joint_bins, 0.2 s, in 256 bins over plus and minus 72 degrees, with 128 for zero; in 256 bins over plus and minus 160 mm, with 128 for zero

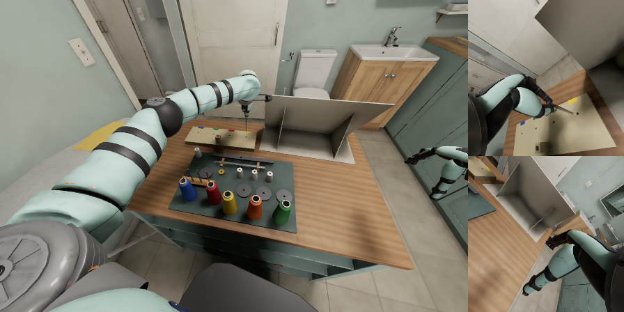R joints 101 95 -92 123 -121 60 -146, 488 -292 233, 0 0 -100, 99 15 0, 81, tips 13 -10 103, 18 89 104, 3 90 105. L joints 89 38 -75 52 81 -82 90, 717 214 156, -1 0 -100, -89 -46 1, 0, tips 13 -31 105, 13 -47 106, 5 -37 60. Torso joints 236. Base. Camera 143 29 559, 61 27 -74, 36 -93 -5

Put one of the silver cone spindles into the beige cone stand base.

128 128 128 128 128 128 128 255 128 128 128 128 128 128 128 128 128 126 125 128 123 125 132 126 0 128 128 128 128 128 128 128 128 128 128 128 128 128
